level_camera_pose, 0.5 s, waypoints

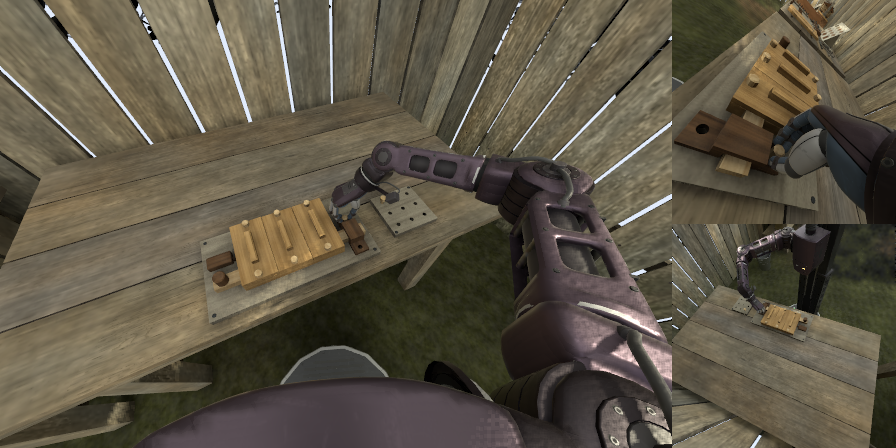R 23 488 370, 0 100 0, -99 0 -15, 13, tips 13 25 104, 20 51 105, 5 50 105, -8 34 55, -18 33 50. Base. Camera 537, 0 82 58, 100 0 0
R506622342500600500401500485013t500500500i500500500m500500500r500500500l500500500 B500500500

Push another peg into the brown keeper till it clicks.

R506622343500600500401500485000t500505499i499496499m500500499r500500497l501500497
